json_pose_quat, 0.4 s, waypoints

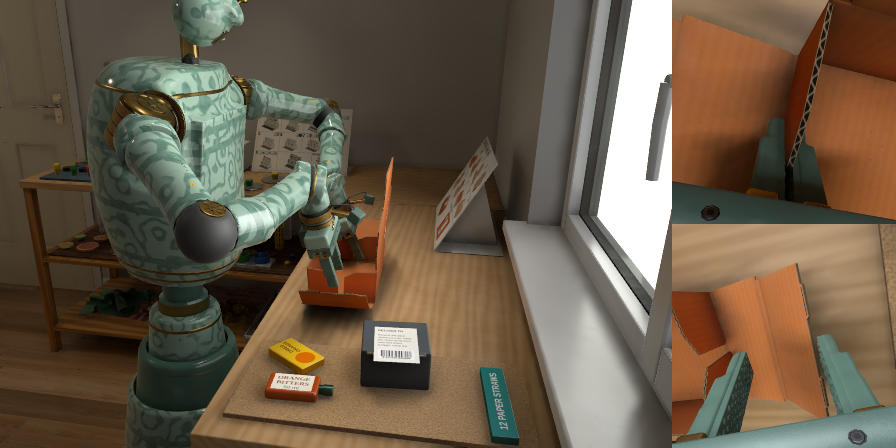R 404 -137 126, 23 20 -95, 1 -98 -20, 50. L 409 224 21, 41 1 -91, 2 -100 0, 2. Base. Camera 591 -1223 610, -16 93 -32, 99 17 1
{"right": {"position": [0.404, -0.137, 0.126], "rotation": [0.100, -0.988, 0.006, -0.115], "gripper": 0.050}, "left": {"position": [0.409, 0.224, 0.021], "rotation": [0.001, -0.978, -0.009, -0.210], "gripper": 0.002}, "base": [0.000, 0.000, 0.000]}

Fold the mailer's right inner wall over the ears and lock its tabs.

{"right": {"position": [0.411, -0.209, 0.103], "rotation": [0.156, -0.982, 0.009, -0.104]}, "left": {"position": [0.409, 0.226, 0.015], "rotation": [0.001, -0.977, -0.010, -0.215], "gripper": 0.000}}
